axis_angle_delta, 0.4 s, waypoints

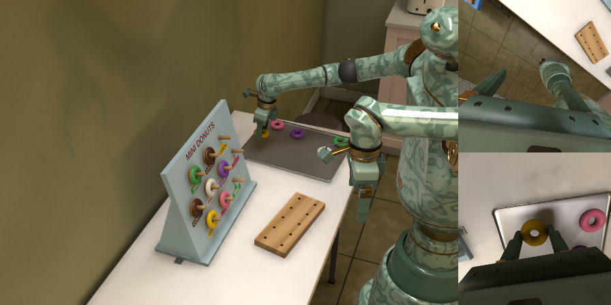R 561 -407 64, 13 -5 -99, -36 -93 0, 50. L 360 386 434, 0 0 -100, 0 -100 0, 110. Base. Camera 580 1348 1279, 5 -80 -60, -100 -3 -4

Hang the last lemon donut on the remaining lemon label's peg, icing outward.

right position: 1.8 11.6 8.2; rotation: -0.35 -0.94 -0.01 24.8; gripper: 5.0
left position: 0.0 0.0 0.0
base: 0.0 0.0 0.0
